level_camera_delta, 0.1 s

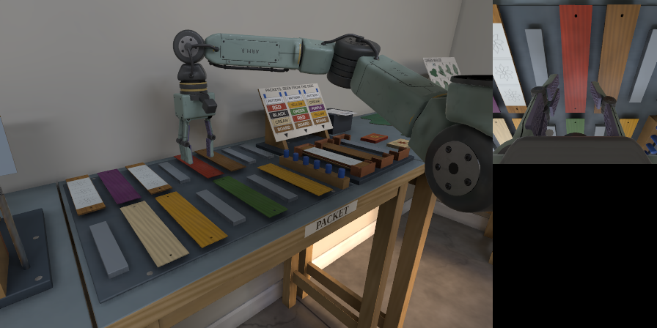R -124 222 663, 0 100 0, 80 0 60, 53. Base. Camera 260, 0 36 93, 100 1 0

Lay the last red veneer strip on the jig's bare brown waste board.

R501516500500500500500 B500500500
